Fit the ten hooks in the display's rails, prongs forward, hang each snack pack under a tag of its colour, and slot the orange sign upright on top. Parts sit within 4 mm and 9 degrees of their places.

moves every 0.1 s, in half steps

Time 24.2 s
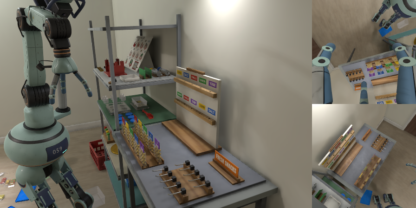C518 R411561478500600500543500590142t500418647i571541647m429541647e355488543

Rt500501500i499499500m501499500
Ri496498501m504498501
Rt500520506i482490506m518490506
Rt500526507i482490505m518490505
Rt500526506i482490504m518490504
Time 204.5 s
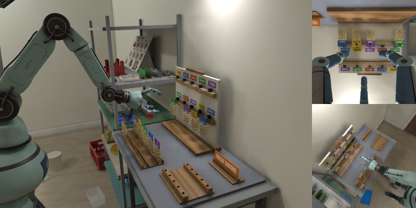C518 R492594541586538533486454588089t500451646i542524647m449530647e398496502

R401462529
R406478540
R412498548
R422520556502498499500
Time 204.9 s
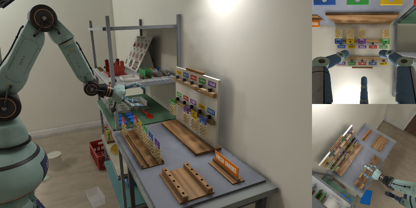C518 R471589549586538533486454588089t500451646i542524647m449530647e386489505

R431540562
R441556565
R448570565
R451576563
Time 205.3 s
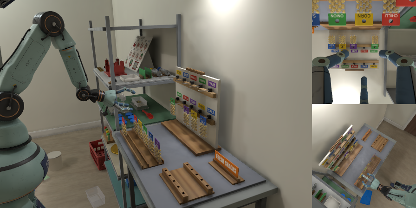C518 R458601562586537534485454587089t500451646i542524647m449530647e387496519

R453576562500500500500
R451566553
R450554544
R454534532
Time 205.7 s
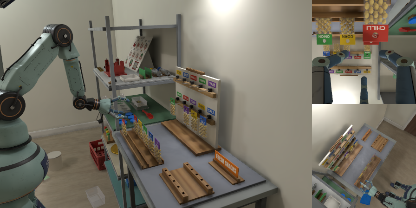C518 R448615574587537534486454587089t500451646i542524647m449530647e387508535

R460520523
R476508511
R491502504
hold
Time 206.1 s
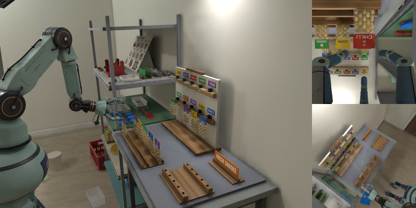C518 R442617577587537534485454587089t500451646i542524647m449530647e384510540

hold
R506516501499500503500
R509534503
R511546505
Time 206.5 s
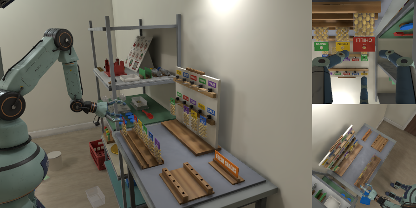C518 R443621578586538534486454587089t500451646i542524647m449530647e385512541

R509550503
R509548503
R507542503
R506534501
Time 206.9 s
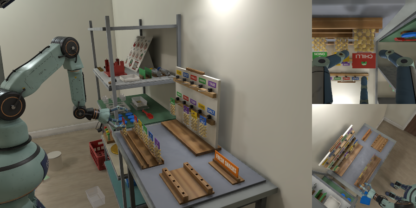C518 R445631579586538534486454587089t500451646i542524647m449530647e389522546

R504526502
R503514501
hold
hold
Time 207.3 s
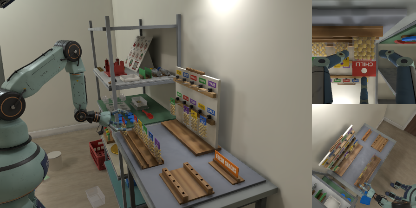C518 R446634579586538534486454587089t500451646i542524647m449530647e391525547

hold
Rt500511500i490494500
hold
hold
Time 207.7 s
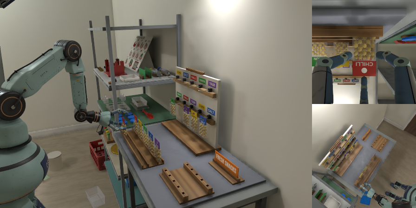C518 R446634579586538534486454587077t500460647i535520647m449530647e391525547

hold
Rt500503500i497499499
Rt500504500i496498499
Rt500505500i496497499
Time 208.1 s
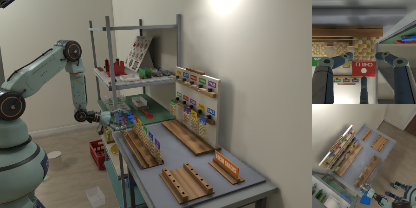C518 R446634579586538534486454587075t500462647i533520647m449530647e391525547

Rt500506499i496495499
Ri496494499
Rt500504499i495493499
hold
hold
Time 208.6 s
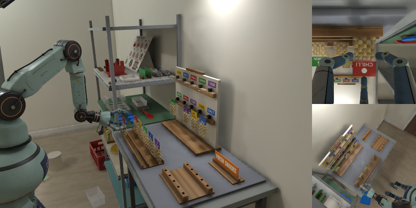C518 R446634579586538534486454587074t500463647i533520647m449530647e391525547

R500478500
R500452500
R500432500
R500422500
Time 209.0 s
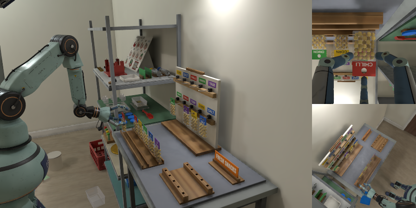C518 R446625579586538534486454587074t500463647i533519647m449530647e388517543

R506422501
R514426503
R532434500
R550440499
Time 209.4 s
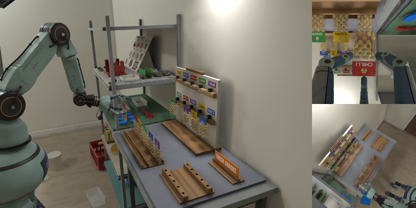C518 R449610579586538534486454587074t500463647i533519647m449530647e384504533

R570448500
R589456502
R598470501
R602484500
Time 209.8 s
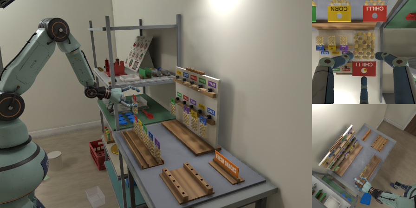C518 R467600579586538534486454588074t500463647i533519647m449530647e388500525

R606498502
R602512503
R602524503
R598532505
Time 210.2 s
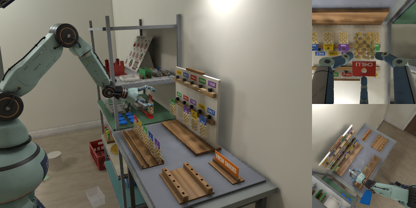C518 R489602579586538534486454588074t500463647i533519647m449530647e399508524

R595540507
R592544507
R583540511
R571532514
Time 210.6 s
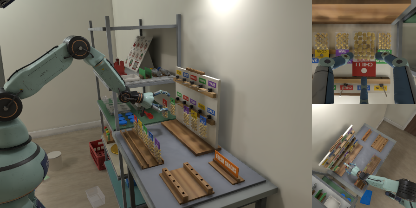C518 R509610581586538534486454588074t500463647i533519647m449530647e410521525

R556520515
R543510514501500497500
R522504511
R506502505
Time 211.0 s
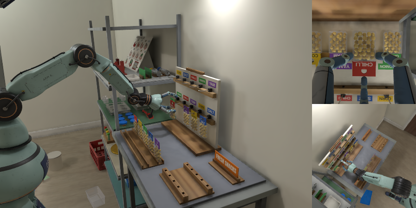C518 R519613584587537534486454588074t500463647i533519647m449530647e415529526

hold
hold
R506502505
R514504510
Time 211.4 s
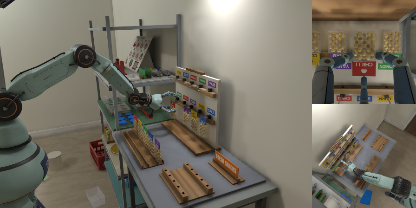C518 R520612584587537534486454588074t500463647i533519647m449530647e415530526

R517508510
R518508509
R517508508
R517508508
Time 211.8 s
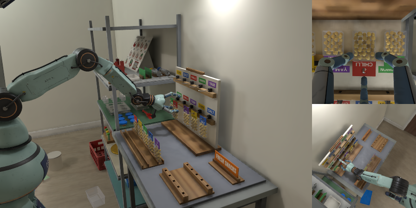C518 R523614586586537534486454588074t500463647i533519647m449530647e416534527

R519506506
R519504506
R517506508
R515506507
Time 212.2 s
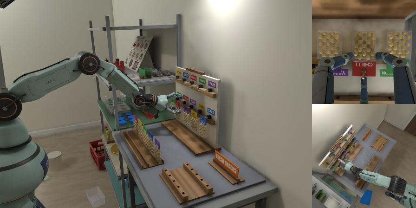C518 R528615588587537534485454588074t500463647i533519647m449530647e418539528

R508506502
R503502501
hold
hold
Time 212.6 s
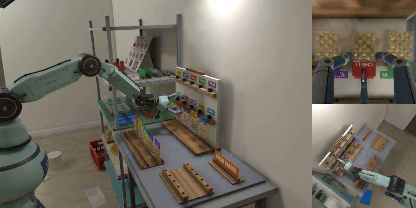C518 R529616588587537534485454588074t500463647i533519647m449530647e419540528

Rt500488500i509505500
Rt500479499i514508500
Rt500478499i515509500
Rt500492499i507504499
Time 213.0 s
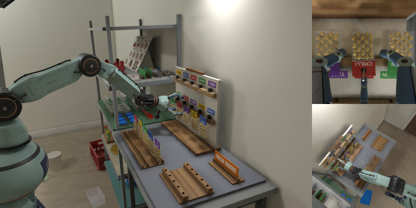C518 R529616588587537534485454588097t500442646i546527647m449530647e419540528

Rt500505500i499499500
Rt500509501
Ri497498500
Rt500503500i498499500
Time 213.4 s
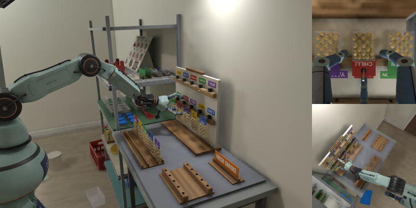C518 R529616588587537534485454588090t500450647i543525647m449530647e419540528

hold
hold
hold
hold
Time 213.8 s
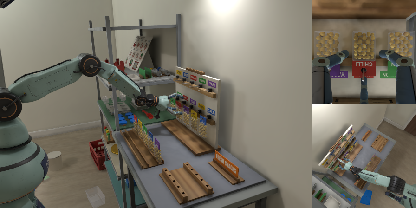C518 R529616588587537534485454588089t500451647i542525647m449530647e419540528

hold
hold
hold
hold
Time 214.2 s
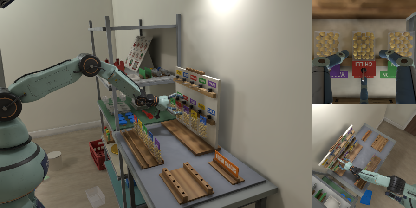C518 R529616588587537534485454588089t500451647i542525647m449530647e419540528

hold
R483500492
R465500485
R449494479
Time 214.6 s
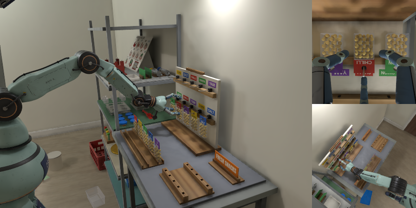C518 R524616586587537534485454588089t500451647i542525647m449530647e417537527

R439490472498500501500
R431478463
R425464455
R428450448
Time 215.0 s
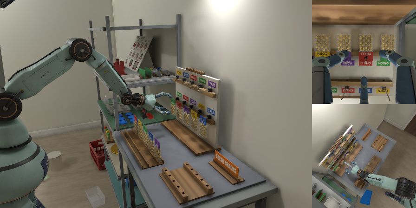C518 R508610578586537534485454588089t500451647i542525647m449530647e411522524

R433444444
R438442438
R443442435500500500500
R447442430
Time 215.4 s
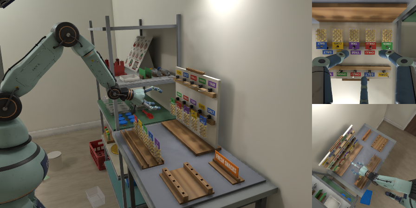C518 R495598564586537534485454588089t500451647i542525647m449530647e402505516

R452446424
R459454419
R467464413
R479484413
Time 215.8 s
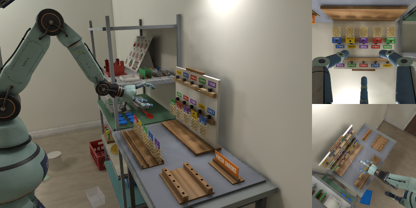C518 R486589546586537534485454588089t500451647i542525647m449530647e393493504

R490502412
R503522416
R512540419
R518558424
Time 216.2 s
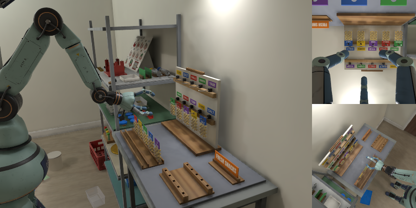C518 R487595528586537534485454588089t500451647i542525647m449530647e396493496

R522568426
R524574430
R523574431
R518564434501500502500
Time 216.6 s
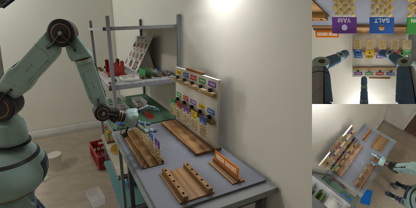C518 R492611513586538534485454588089t500451647i542525647m449530647e410504490

R510552440
R501534448
R495520457
R496508476
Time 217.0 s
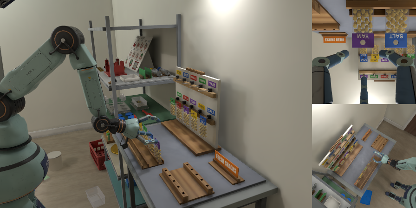C518 R492617503586538534485454587089t500451647i542525647m449530647e417510483

hold
R500500500
R500500500
R502502499
R506516501
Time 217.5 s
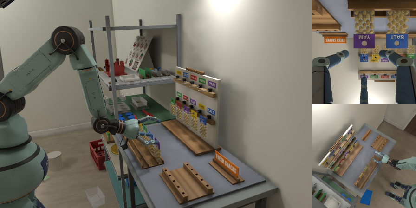C518 R492618502586538534485454588089t500451647i542525647m449530647e417510482

R511532505500502500500
R512544506
R509550506
R508548504
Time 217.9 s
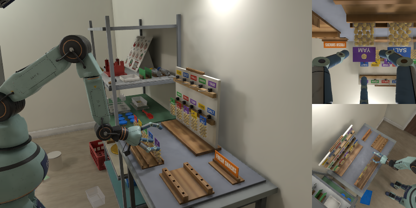C518 R494627504586538534486454588089t500451647i542525647m449530647e423518483

R507542503
R506536501
R504526502
R501514502
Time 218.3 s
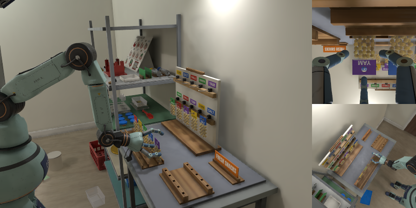C518 R496634504586538534486454588089t500451647i542525647m449530647e427525484

hold
hold
hold
Rt500511500i490494500
hold
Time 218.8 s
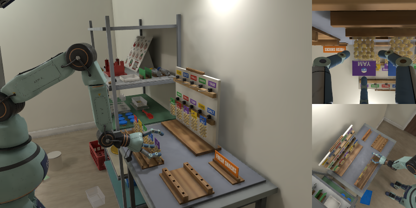C518 R496634504586538534486454588082t500457647i538522647m449530647e427526484

Rt500509500
hold
Rt500503500i497498500
Rt500504500i496497499
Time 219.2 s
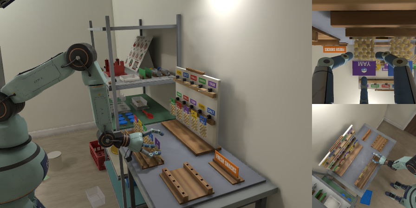C518 R496634504586538534486454588075t500462647i534520647m449530647e427526484

Rt500505500i495496499
Rt500505499i495496498
Ri495495498
Rt500504498i495493498
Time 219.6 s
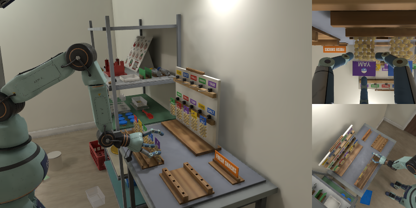C518 R496634504586538534486454588074t500463647i532520646m449530647e427526484

hold
hold
R500478500
R502452499
